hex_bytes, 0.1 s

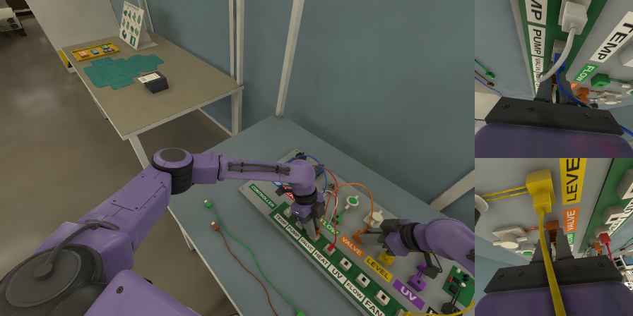R 397 640 265, -32 87 38, -77 0 -64, 15. L 238 639 285, 31 87 -38, 77 0 64, 15. Base. Camera 692, 0 73 68, 100 0 0

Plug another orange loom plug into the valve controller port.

8017FE8057D67FF7B5A067FD7FA79D800800800A48800800800
